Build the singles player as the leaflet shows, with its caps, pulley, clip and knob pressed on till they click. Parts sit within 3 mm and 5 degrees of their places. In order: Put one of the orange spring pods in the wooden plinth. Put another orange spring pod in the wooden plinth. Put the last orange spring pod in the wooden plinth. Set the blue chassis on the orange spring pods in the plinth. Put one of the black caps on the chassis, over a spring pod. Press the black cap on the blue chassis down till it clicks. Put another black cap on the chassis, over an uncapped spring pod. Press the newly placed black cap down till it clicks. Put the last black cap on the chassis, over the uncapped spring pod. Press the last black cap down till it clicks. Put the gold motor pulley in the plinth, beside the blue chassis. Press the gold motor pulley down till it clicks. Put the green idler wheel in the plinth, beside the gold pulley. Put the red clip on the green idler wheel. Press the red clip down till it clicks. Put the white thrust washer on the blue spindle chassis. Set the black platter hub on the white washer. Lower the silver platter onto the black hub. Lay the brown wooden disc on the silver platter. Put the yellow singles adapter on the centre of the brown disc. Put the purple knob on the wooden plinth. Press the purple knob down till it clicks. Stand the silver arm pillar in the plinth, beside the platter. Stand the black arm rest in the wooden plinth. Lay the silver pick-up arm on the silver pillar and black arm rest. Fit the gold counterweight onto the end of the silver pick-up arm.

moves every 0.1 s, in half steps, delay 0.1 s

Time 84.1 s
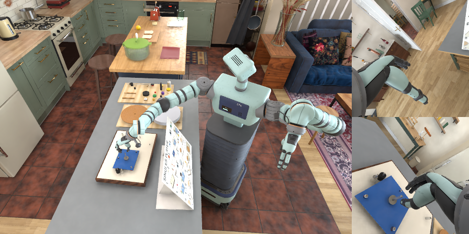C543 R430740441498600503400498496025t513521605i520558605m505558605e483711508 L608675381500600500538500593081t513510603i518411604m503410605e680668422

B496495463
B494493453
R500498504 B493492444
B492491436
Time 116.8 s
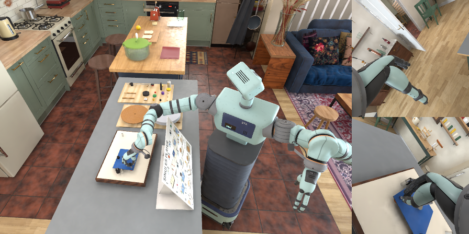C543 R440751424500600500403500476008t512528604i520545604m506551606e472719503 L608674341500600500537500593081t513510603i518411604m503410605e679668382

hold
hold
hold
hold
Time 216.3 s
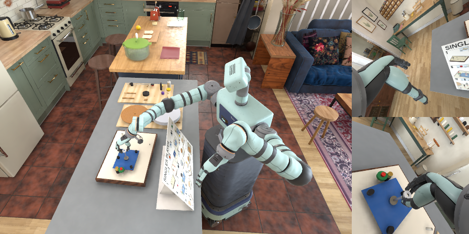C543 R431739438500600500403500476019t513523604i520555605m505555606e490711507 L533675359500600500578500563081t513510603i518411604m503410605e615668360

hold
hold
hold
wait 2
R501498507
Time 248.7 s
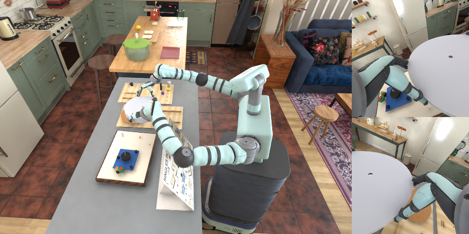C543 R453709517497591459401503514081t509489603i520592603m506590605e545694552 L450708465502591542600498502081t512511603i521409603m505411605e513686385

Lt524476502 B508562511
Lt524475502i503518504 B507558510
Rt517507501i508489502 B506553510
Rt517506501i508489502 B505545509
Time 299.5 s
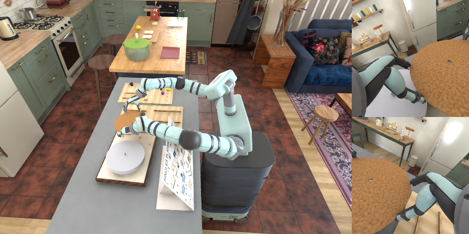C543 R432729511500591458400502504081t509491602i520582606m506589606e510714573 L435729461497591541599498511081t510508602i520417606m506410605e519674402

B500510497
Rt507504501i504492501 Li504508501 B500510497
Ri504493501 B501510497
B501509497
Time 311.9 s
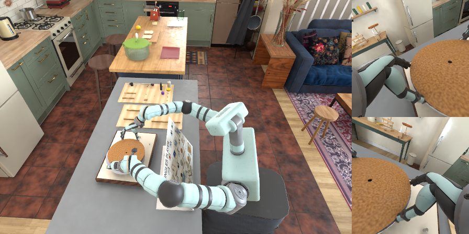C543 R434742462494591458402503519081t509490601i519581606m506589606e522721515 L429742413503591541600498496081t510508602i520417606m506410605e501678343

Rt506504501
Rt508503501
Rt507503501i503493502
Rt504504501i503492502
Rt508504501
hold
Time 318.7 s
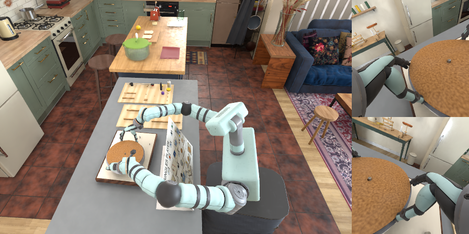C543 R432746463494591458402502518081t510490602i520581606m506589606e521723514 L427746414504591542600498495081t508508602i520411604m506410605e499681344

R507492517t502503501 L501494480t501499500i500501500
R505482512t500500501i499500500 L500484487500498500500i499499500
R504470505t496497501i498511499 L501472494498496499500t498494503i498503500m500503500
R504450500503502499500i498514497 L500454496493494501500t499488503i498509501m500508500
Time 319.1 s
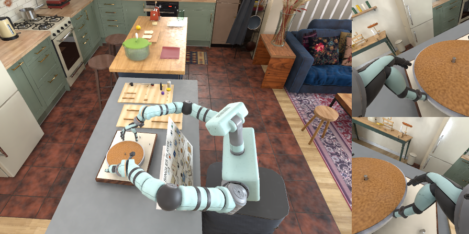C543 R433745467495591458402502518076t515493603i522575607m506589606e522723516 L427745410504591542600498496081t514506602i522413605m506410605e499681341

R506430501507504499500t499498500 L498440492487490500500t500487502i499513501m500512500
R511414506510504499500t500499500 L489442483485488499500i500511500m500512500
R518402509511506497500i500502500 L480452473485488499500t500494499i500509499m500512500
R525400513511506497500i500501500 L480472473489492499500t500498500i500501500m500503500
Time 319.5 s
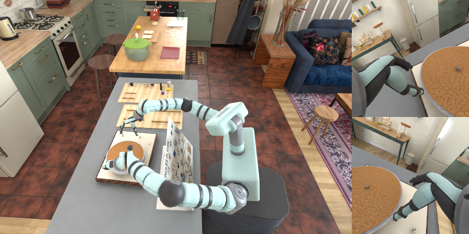C543 R434731468494592462402502520081t513490603i520588604m506589606e521714514 L425734408502594535600497503057t513494605i520426606m506422605e502676343

R531404519513506498500 L485488481493494501500t501481497i499509499m500511498
R541410529513504498500 L492496489t500499500i500502500m500504500
R551416536511504497500 L500496496t500488498i500508499m500508499
R560426541511506497500 Lt499508500i501498500m500498500
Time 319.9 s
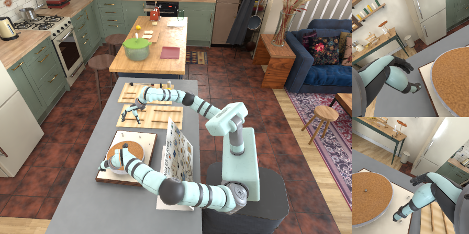C543 R440711472495595471403502525081t513489603i520589604m506589606e523701514 L421731404500596529600497508037t513482604i519433605m505433604e501676344

R566436547511506497500 Lm500498500
R572448552513504498500 Lm500497501
R575460554514504496500
R578470558512506495500
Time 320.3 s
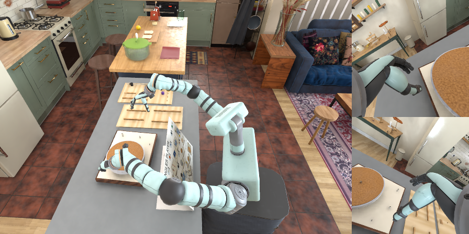C543 R454697483495598479404501529081t513489603i520589604m506589606e532693521 L421731403500596529600497508045t512489604i520432605m506431605e501676344

R580476559512506495500
R581484560512504495500
R581490560512504495500
R581494560512506495500
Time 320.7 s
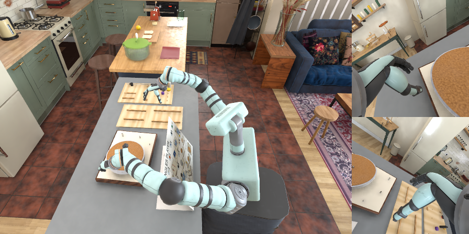C543 R471692496497599488405501533081t513489603i520589604m506589606e546689530 L421731404500596529600497508046t512490604i520431605m506431605e501676344

R580496559510506494500
R570498551509504496500
R558498540509504496500
R543498530
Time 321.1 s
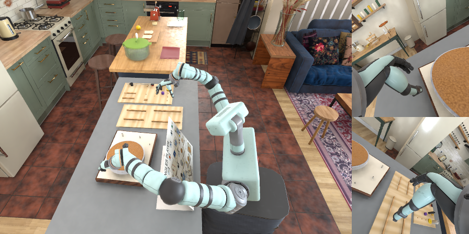C543 R488692509498600496407500536081t513489603i520589604m506589606e562689538 L421731404500596529600497508046t512490604i520431605m506431605e501676344

R529498518504502497500
R514498508
hold
hold
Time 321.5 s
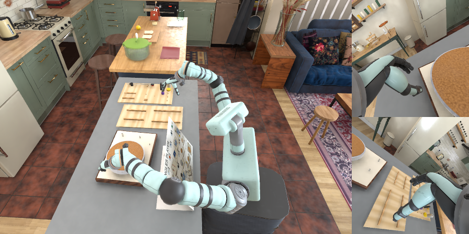C543 R494692514500600499408500538081t513489603i520589604m506589606e568689540 L421731404500596529600497508046t512490604i520431605m506431605e501676344

hold
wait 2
L502498496
L500498496
R502498496
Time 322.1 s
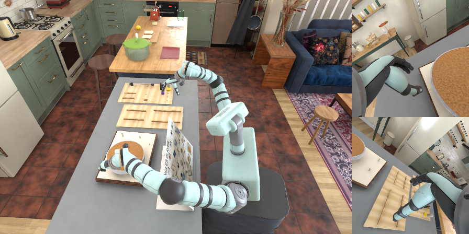C543 R494692515500600499408500538081t513489603i520589604m506589606e568689540 L421731404500596529600497508046t512490604i520431605m506431605e501676344

hold
R504496497
hold
B500498497
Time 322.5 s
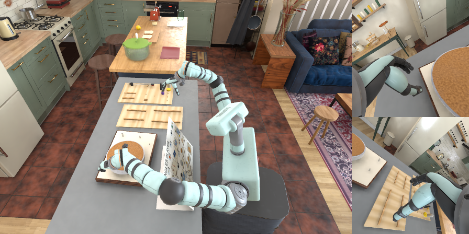C543 R494692514500600499408500538081t513489603i520589604m506589606e568689540 L421731403500596529600497508046t512490604i520431605m506431605e501676344

B501490485
B502480467
B502471452
B501464443
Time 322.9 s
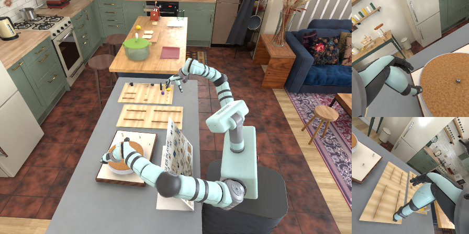C543 R502692526500600500410500544081t513489603i520589604m506589606e575689546 L421731420502596530600497501046t512490604i520431605m506431605e498676354

B501461439
B502462440
B502468449
B501477463
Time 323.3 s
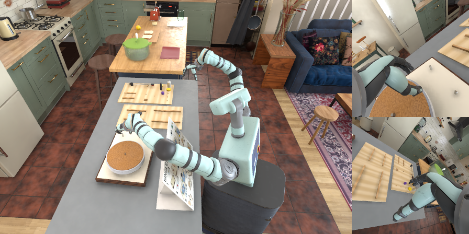C543 R529692561500600499420500560081t513489603i520589604m506589606e603689564 L430731471507596527598498483046t512490604i520431605m506431605e493676389

B500488480
B501493489
B505489481
B508480465
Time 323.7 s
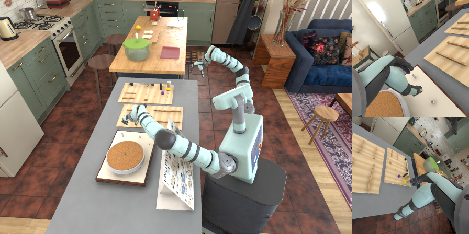C543 R538692568500600500424500564081t513489603i520589604m506589606e616689571 L434731485509596527597497477046t512490604i520431605m506431605e492676404

B511471451
B513465442
B513464439
B513466441
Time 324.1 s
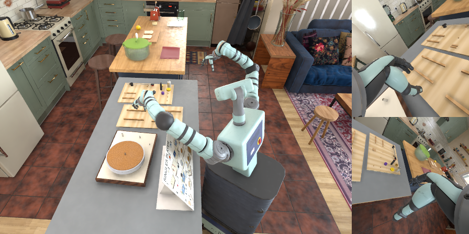C543 R563693594500600499435501576081t513489603i520589604m506589606e637689581 L447732529513596525592497461046t512490604i520431605m506431605e491676434

B511471450
B507480464
B504490482
B504494489
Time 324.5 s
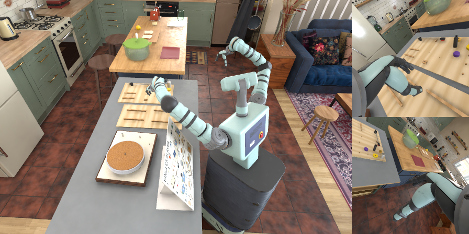C543 R587693610499600499446500584081t513489603i520589604m506589606e660689588 L463731561516596523586497450046t512490604i520431605m506431605e494676464

B508490480
B514482463
B520475449
B523470441
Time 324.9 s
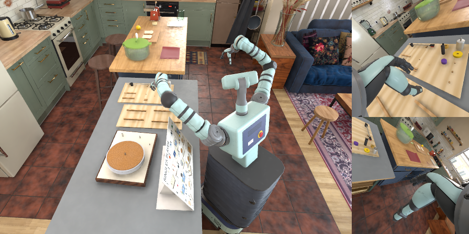C543 R598691616500600500453500588081t513489603i520589604m506589606e670689590 L471731578519595523582497442046t512490604i520431605m506431605e496677479

B524469439
B522471443
B518476452
B512484467
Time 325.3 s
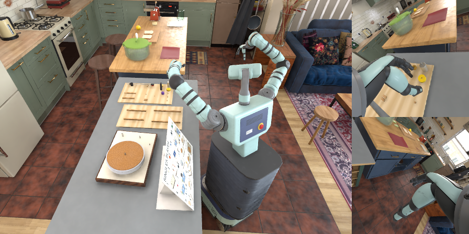C543 R631693636499600499470501595081t513489603i520589604m506589606e695689594 L499732621522596518570497429046t512490604i520431605m506431605e504676516

B506493485
hold
hold
hold
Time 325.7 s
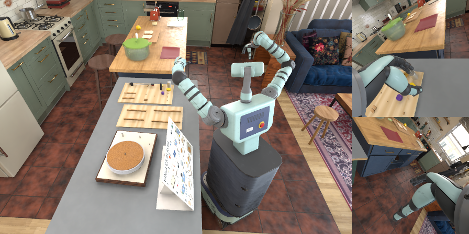C543 R638692637500600500474500597081t513489603i520589604m506589606e703689595 L505731628523596518567497426046t512490604i520431605m506431605e507676528

hold
hold
hold
hold
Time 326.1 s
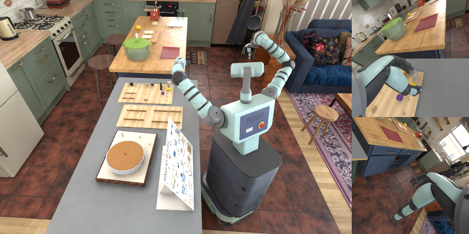C543 R639692638499600499474500597081t513489603i520589604m506589606e704689595 L506731628523596517567497426046t512490604i520431605m506431605e508676528

hold
L486498497499498502500
L470502500495494504500
L452512504491490509500
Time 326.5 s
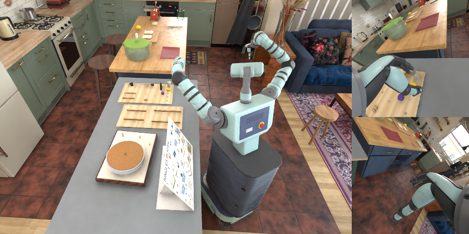C543 R638692637500600500474500596081t513489603i520589604m506589606e703689595 L503731628522596517568497427046t512490604i520431605m506431605e508677529

L439526504489488512500
L439552504488484514500
L449572502487482516500e508550545
L467576503487484516500
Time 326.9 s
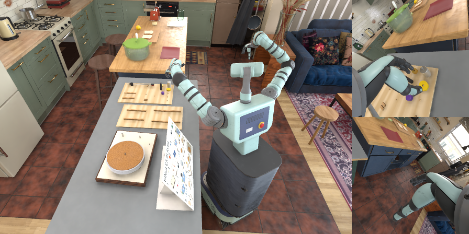C543 R638692638500600500474500596081t513489603i520589604m506589606e703689595 L491741629512599509576497435046t512490604i520431605m506431605e508682534

L482574499488486514500
L494562499491488513500e512546533
L499548497494490511500
L500532496497494505500
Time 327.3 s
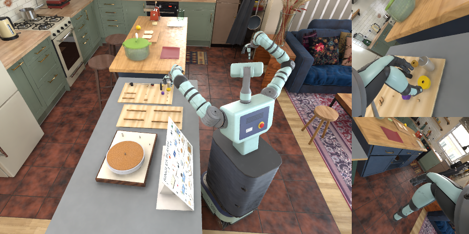C543 R638692638499600500474500596081t513489603i520589604m506589606e703689595 L486756630502600501582499443046t512490604i520431605m506431605e510692542

L502520496
L499510497
L499502497
hold
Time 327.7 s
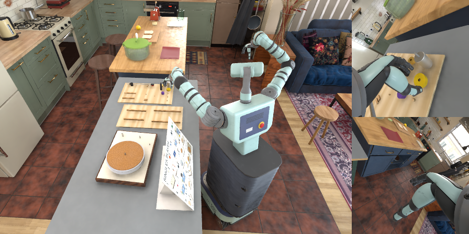C543 R638692638500600500474500596081t513489603i520589604m506589606e703689595 L486761630500600500583500444046t512490604i520431605m506431605e511695544

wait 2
L499512497499500502500
L501524498
L501524498
L500520496t500496500i500503500m500503500
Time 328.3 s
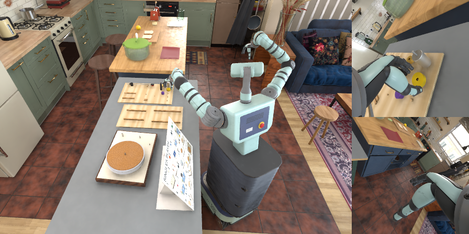C543 R638692638499600500474500596081t513489603i520589604m506589606e703689595 L487764630500600500583500444046t512490604i520431605m506431605e512696545

L500510496t500494500i500505500m500505500
L500502496500500500500i500505500m500505500
Lt500496500i500505500m500505500
Lt500496500i500505500m500505500
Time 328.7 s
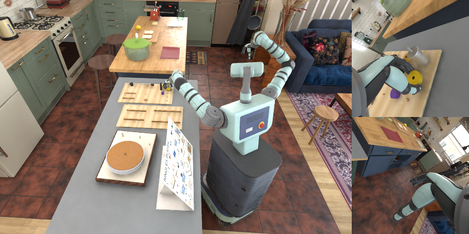C543 R638692638500600500474500596081t513489603i520589604m506589606e703689595 L486767630500600500583500444039t512486604i520435605m505435605e511698545

Li500505500m500505500
Lt500501500i500499500m500503500
Lt501496500i499501500m500502499
Lt501494500i499502500
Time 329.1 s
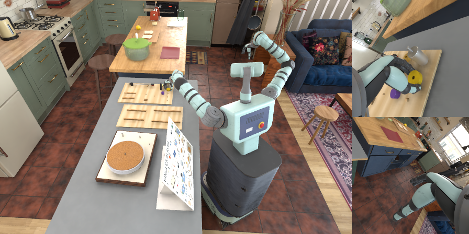C543 R638692638499600500474500596081t513489603i520589604m506589606e703689595 L486767630500600500583500444034t512485604i520438605m505439606e511698545

Lt501493499i499503499m500502499
Li500503499m500503499
L499494497t500494499
L499490497i500504500
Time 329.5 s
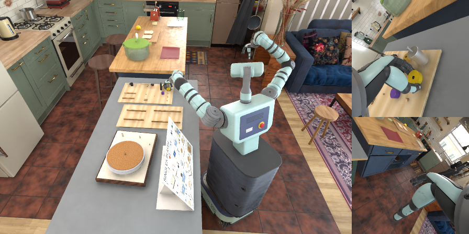C543 R638692638499600500474500596081t513489603i520589604m506589606e703689595 L487767630500600500583500444032t513484604i520438605m505439605e511698545

L500480496
L500466496
L500448496500496500500
L500432491500490500500
